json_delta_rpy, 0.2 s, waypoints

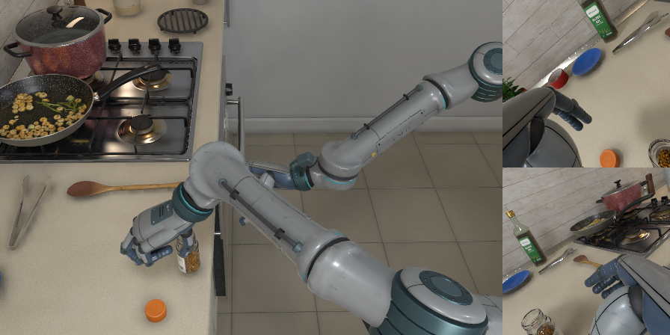R 658 209 115, 25 84 -49, 96 -28 0, 80, tips 15 0 122, 21 95 121, 4 95 122, -12 95 120, -28 95 102. L 670 386 138, 1 1 -100, -72 -70 -1, 60, tips 15 -10 122, 24 -85 123, 6 -85 123, -9 -32 78, -18 -32 70. Camera 255 702 810, 42 -59 -69, -81 -59 1

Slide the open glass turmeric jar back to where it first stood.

{"right": {"position": {"x": -1.1, "y": -5.8, "z": 3.8}, "rotation": {"roll": -0.6, "pitch": 0.4, "yaw": 0.4}, "grip": 0.88, "thumb": {"thumb_x": 0.3, "thumb_y": -0.4, "thumb_z": 0.4}, "index": {"index_x": 0.1, "index_y": 0.7, "index_z": -0.1}, "ring": {"ring_x": 0.0, "ring_y": 0.2, "ring_z": 0.0}, "little": {"little_x": -0.3, "little_y": -0.4, "little_z": 0.2}}, "left": {"position": {"x": 11.8, "y": -64.9, "z": -0.7}, "rotation": {"roll": -0.4, "pitch": 0.1, "yaw": -12.5}, "thumb": {"thumb_x": 0.1, "thumb_y": -0.2, "thumb_z": 0.0}, "index": {"index_x": 0.2, "index_y": 0.2, "index_z": 0.3}, "middle": {"middle_x": -0.1, "middle_y": -0.4, "middle_z": -0.2}, "ring": {"ring_x": -0.1, "ring_y": 0.1, "ring_z": -0.4}, "little": {"little_x": 0.6, "little_y": -0.7, "little_z": 0.3}}}
